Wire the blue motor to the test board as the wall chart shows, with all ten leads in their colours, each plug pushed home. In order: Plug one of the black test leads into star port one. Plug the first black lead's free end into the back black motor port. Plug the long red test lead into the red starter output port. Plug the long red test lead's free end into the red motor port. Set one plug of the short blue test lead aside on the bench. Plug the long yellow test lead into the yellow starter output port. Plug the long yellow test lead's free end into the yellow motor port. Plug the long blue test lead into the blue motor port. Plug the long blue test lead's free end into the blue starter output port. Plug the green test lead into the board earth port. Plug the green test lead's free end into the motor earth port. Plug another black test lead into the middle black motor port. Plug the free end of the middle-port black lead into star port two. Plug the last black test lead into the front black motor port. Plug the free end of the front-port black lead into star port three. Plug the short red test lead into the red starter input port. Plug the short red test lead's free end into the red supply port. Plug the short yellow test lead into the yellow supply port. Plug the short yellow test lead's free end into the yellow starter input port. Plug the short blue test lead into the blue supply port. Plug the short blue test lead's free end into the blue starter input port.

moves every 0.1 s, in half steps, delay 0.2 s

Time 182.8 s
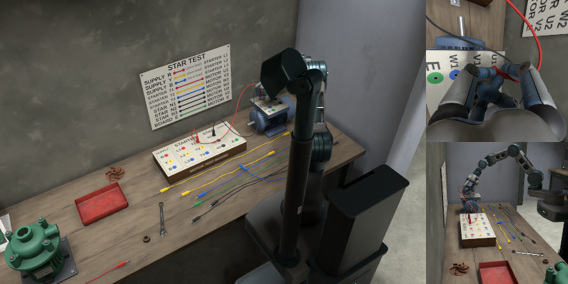C541 R545764635459582540523467592000t500484657i527500661m500477598r506500642e578681545

hold
hold
R502504501500494500500
R502506501500488500500
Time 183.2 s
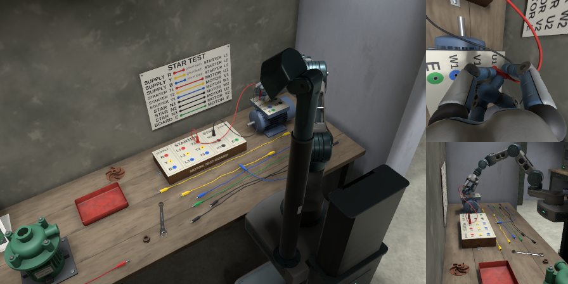C541 R545764635459582540523467592000t500484657i527500661m500477598r506500642e578681545

R502506504497480500500
R502506504497476500500
R502506504500478500500
R502504501500486500500
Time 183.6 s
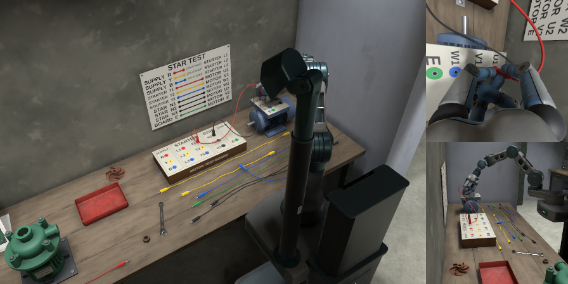C541 R545764635455582534513468594000t500484657i525500661m500477598r507500641e579683548

R498504499500502500500
R497504497500518500500
R497504495500528500500r503500498
R497504495500532500500
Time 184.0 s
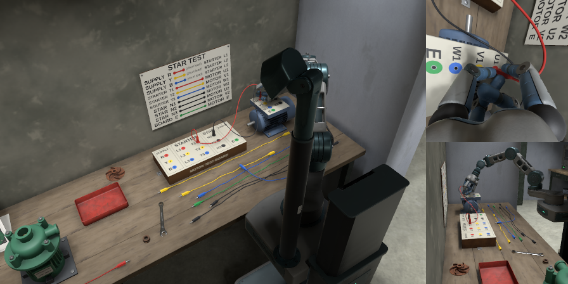C541 R545765635453582533509468594000t500484657i526500661m500477598r509500639e581686550

R498504493498534499500r502500499
R498504496500532497500
R498502496501524498500
R498504499500512500500
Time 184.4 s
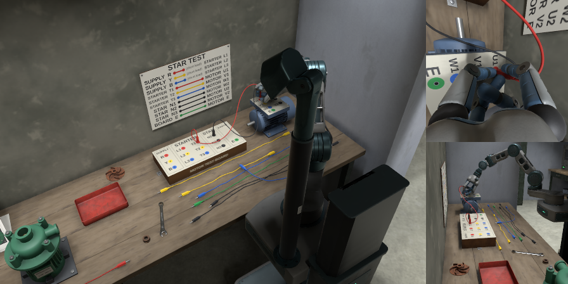C541 R545765634462582542531468590000t500484657i525500661m500477598r509500639e577680545

R502504501498494499500r503500498
R502504504498480499500t500499501
R503504505500478500500t500498501
R503504505500480500500t500497502
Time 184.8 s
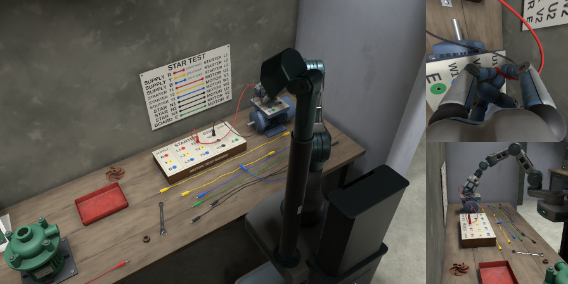C541 R544766634464582544534468589000t500485657i525500661m500477598r509500639e575678543

Rt500496502
Rt500499500
R502504501500498500500t500499500
hold
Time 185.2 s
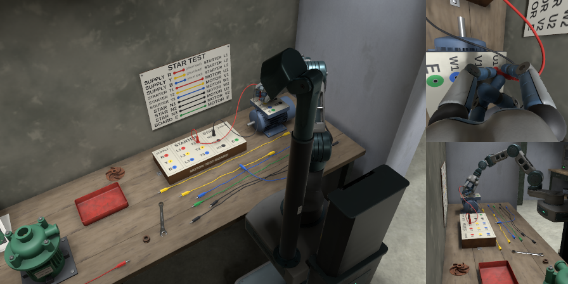C541 R545765634459582539524468592000t500485658i525500661m500477598r509500639e577681546

Rt500498501
R502504501501498498500t500497501
R502504504501488498500
R502504507500478500500t500496501i485500494
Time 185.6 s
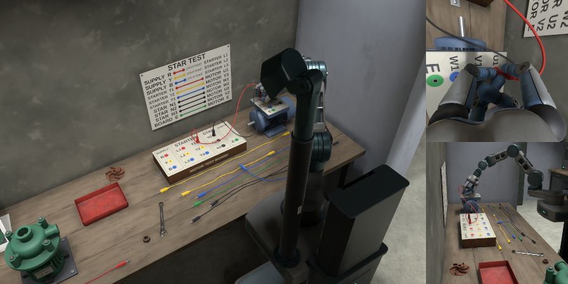C541 R545766635459582539523468592000t500485657i526500661m500477598r509500639e578681546

R502504507500472500500
R503504505500474500500
R500506500500494500500
R500506497500516500500
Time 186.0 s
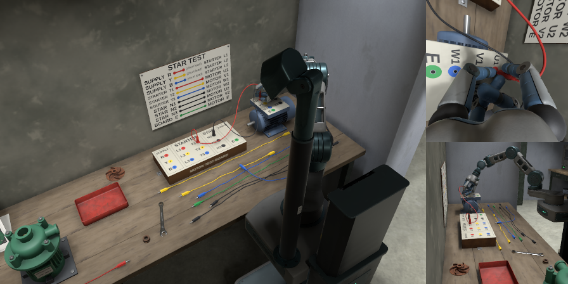C541 R544765635454582533509467594000t500483657i527500661m500477598r509500639e580685549

R498506493498526499500t500501501
R498506493498528499500t500501502
R499504494500528500500
R499504494500528500500t500498503
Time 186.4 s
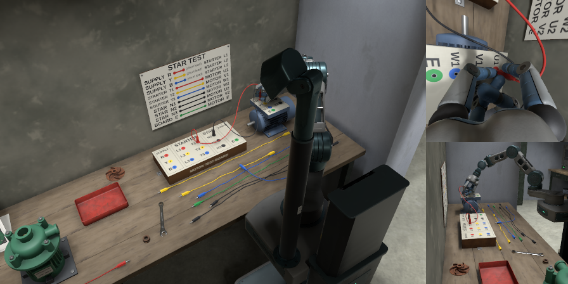C541 R545766635457582537519468593000t500485657i528500662m500477598r509500639e579683548

R500504497500528500500t500495503i487500495
R498506499498524499500t500492502r504500497
R499506502498504499500
R500506503498484499500
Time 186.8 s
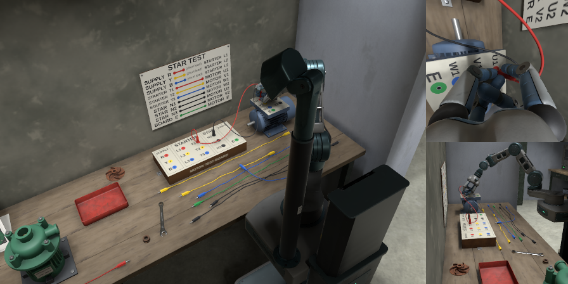C541 R545766634465582546538468587000t500487658i526500661m500477598r509500639e575678543

R503506505500474500500
R503506505500472500500
R502508504500472500500
R501508506498470499500
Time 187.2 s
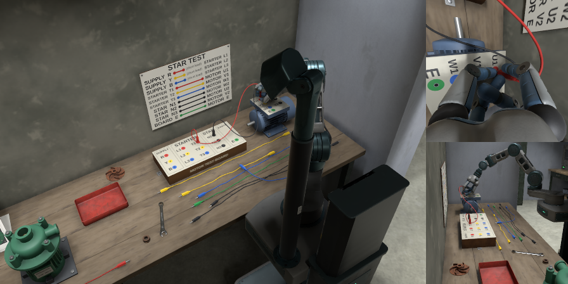C541 R545765635461582542528468590000t500485657i527500661m500477598r509500639e576679544

R501508506498470499500t500499500
R502508504500474500500
R502508501500494500500
R504506498501516498500
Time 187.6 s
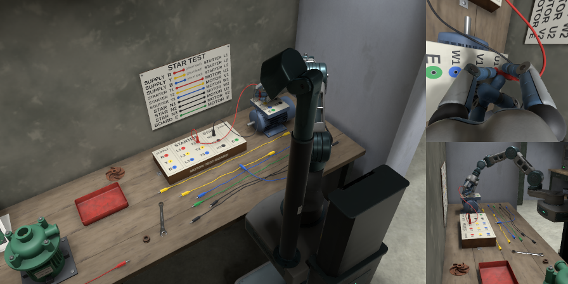C541 R544766635453583532509468594000t500485657i527500662m500477598r509500638e580685550

R501506496501526498500t500496503
R501506496500526500500t500493504e491478477
R501506498500516500500t500490505
Rt500488506
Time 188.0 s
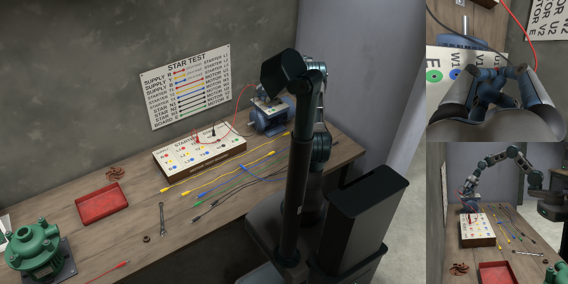C541 R545766635457582537518468593000t500487656i518500658m500477598r511500637e579683548

R500508500498502499500t500486505
Rt500485505
Rt500485504
R500502500500500500500t500485503
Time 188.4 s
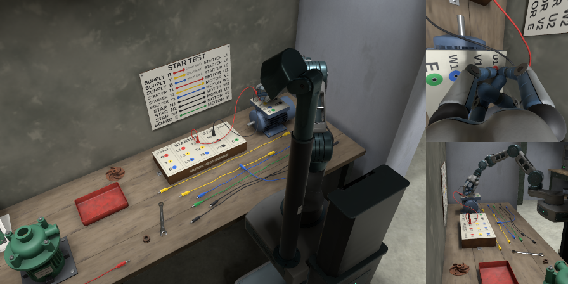C541 R545765635459582540524467591000t500485658i518500658m500477598r511500637e578681546

Rt500486503
R498504499t500490502
Rt500497502
Rt500503501
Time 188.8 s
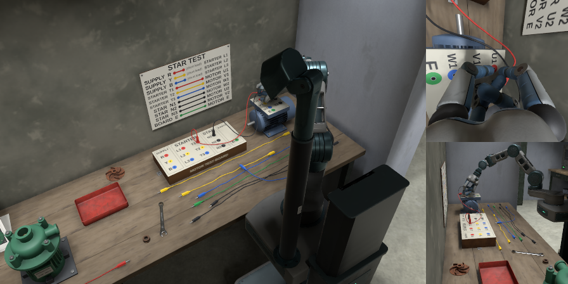C541 R545765635459582541524467591000t500478658i518500658m500477598r511500637e578681546

Rt500508500
Rt500511499
R499502502t500510498
R501492498t500506498
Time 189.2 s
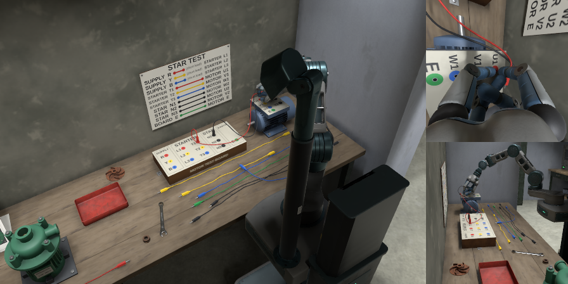C541 R545765635459582540524467591000t500485658i518500658m500477598r511500637e578681546

R504484493t500497499
R507480488t500493501
R508476484
R512472479t500496501
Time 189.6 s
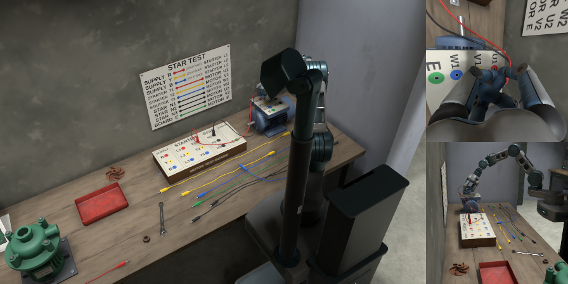C541 R545763634459582540524467591000t500490656i518500658m500477598r511500637e578680545

R516470474
R516468472
R515470473
R511478481
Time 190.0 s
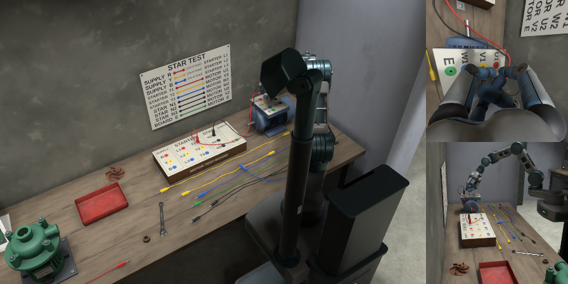C541 R548757629459582541524467591000t500484658i518500658m500477598r511500637e580676540

R507486488
R502492494
hold
hold
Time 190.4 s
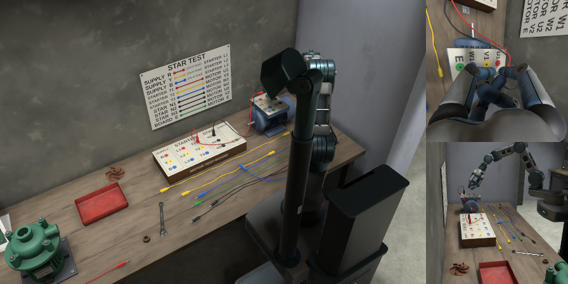C541 R550753626459582540524467591000t500484658i518500658m500477598r511500637e581673534

Rt500498500i498500499r498500504
Rt500489499i502500500r487500511
Rt500488499i502500499r486500511
Rt500486500r486500510
Rt500490501r485500509
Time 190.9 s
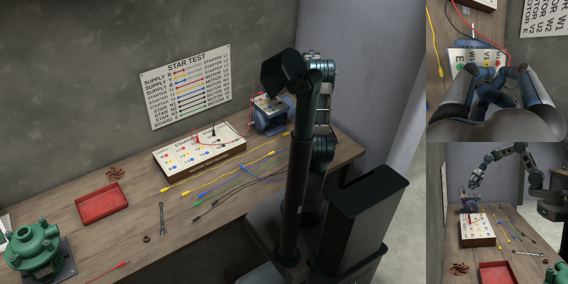C541 R550753625459582540524467591000t500481657i518500658m500477598r508500641e581673534

Rr484500508
Rr486500507
Rt500499500r491500504
hold
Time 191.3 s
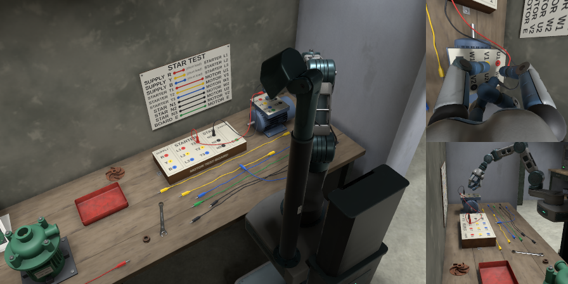C541 R550753625459582540524467591000t500466658i520500657m500477598r489500653e581673534

hold
hold
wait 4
R493496484493502496500
R484490466486506491500
